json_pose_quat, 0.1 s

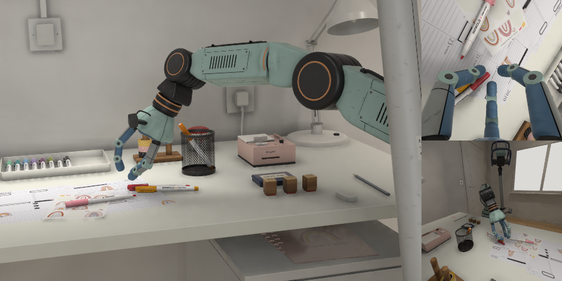R 616 491 50, 14 50 -85, 95 17 25, 23, tips 0 -19 147, 17 9 147, -17 10 146. Camera -855 698 423, 95 -25 -21, -26 -97 -2
{"arm": {"position": [0.616, 0.491, 0.050], "rotation": [0.104, -0.595, -0.757, -0.249], "gripper": 0.023, "thumb": [0.000, -0.019, 0.147], "index": [0.017, 0.009, 0.147], "middle": [-0.017, 0.010, 0.146]}}

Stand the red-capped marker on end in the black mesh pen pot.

{"arm": {"position": [0.616, 0.492, 0.050], "rotation": [0.104, -0.596, -0.756, -0.250], "index": [0.017, 0.010, 0.147], "middle": [-0.017, 0.010, 0.147]}}
